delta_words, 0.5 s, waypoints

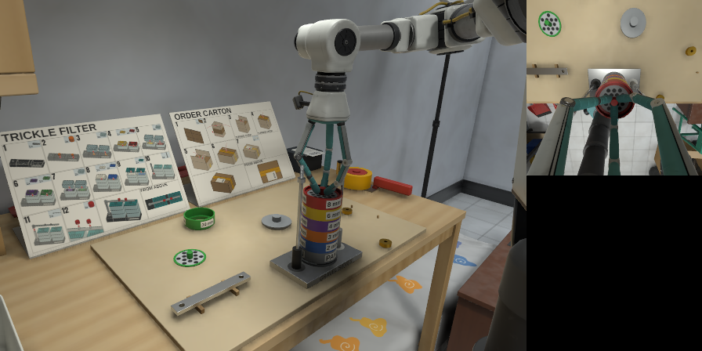R 131 290 747, 0 100 0, 98 0 20, 9, tips 0 -11 199, 9 5 198, -10 5 199. Base. Camera 1301, 1 33 94, 100 -2 0

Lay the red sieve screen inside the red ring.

R down 12 tipaway 0 open 4t500498500i501501500m498501500 B500500500
